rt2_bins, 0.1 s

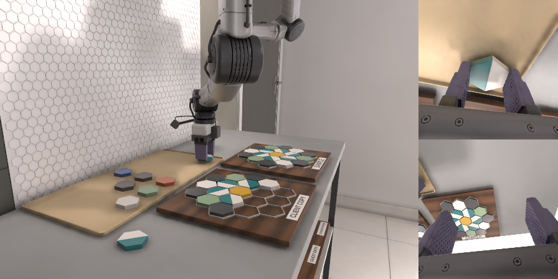R 230 -230 266, 0 0 -100, 0 -100 0, 94. L 219 34 32, 0 0 -100, 10 -100 0, 47. Base. Camera -243 872 309, 46 -86 -23, -88 -47 0

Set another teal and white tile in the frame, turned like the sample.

0 128 128 128 128 128 128 0 121 133 134 128 128 134 155 128 128 128
